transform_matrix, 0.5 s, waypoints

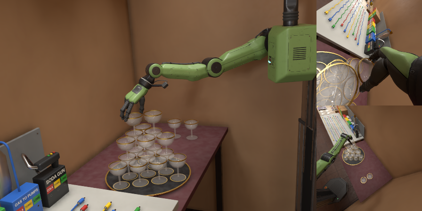R 770 35 324, 24 -24 -94, 70 72 0, 88, tips 15 -5 125, 24 98 126, 6 99 125, -10 40 61. Base. Camera 657 1489 774, 0 -96 -28, -100 2 -8
matrix: -0.674 0.697 0.245 0.770 0.656 0.717 -0.235 0.035 -0.339 0.002 -0.941 0.324; gripper: 0.088; thumb: 0.015 -0.005 0.125; index: 0.024 0.098 0.126; middle: 0.006 0.099 0.125; ring: -0.010 0.040 0.061
base: 0.000 0.000 0.000

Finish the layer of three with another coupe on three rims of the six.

matrix: -0.633 0.740 0.228 0.772 0.697 0.673 -0.247 0.001 -0.336 0.003 -0.942 0.373; gripper: 0.094; thumb: 0.015 -0.008 0.125; index: 0.023 0.101 0.126; middle: 0.006 0.101 0.125; ring: -0.010 0.040 0.065
